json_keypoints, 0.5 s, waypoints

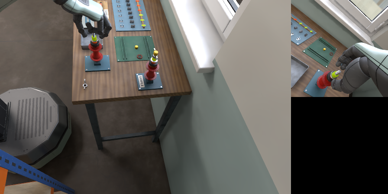R 539 -66 958, 1 -1 -100, 100 -7 1, 42, tips 20 26 149, 31 87 150, 8 87 150, -14 48 79. Base. Camera 529 -666 1467, 23 48 -85, 96 -24 13
{"arm": {"points": [537.3, -64.0, 1078.0, 507.9, -63.4, 957.6, 569.8, -67.7, 958.5], "thumb": [19.6, 25.7, 148.6], "index": [30.5, 86.7, 149.8], "middle": [8.5, 87.1, 149.8], "ring": [-13.6, 48.4, 79.3]}, "base": [0.0, 0.0, 0.000]}

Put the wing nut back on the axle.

{"arm": {"points": [539.1, -65.6, 1103.4, 508.0, -63.4, 983.4, 570.3, -67.8, 983.4], "thumb": [19.7, 25.8, 148.6], "index": [30.5, 86.8, 149.8], "middle": [8.5, 87.0, 149.8], "ring": [-13.6, 48.4, 78.9]}, "base": [-0.3, 0.0, 0.000]}
